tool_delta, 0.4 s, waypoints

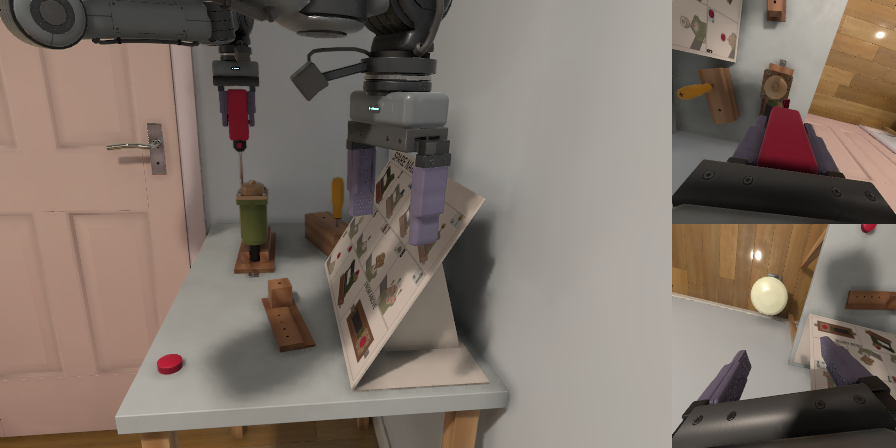R 57 128 423, 0 100 0, -51 0 86, 94. L -214 80 976, 1 100 -3, -98 0 -19, 46. Base. Camera 414, 1 31 95, 100 -2 0

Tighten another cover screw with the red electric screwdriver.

R500499500 L502501506500500500491 B500500500
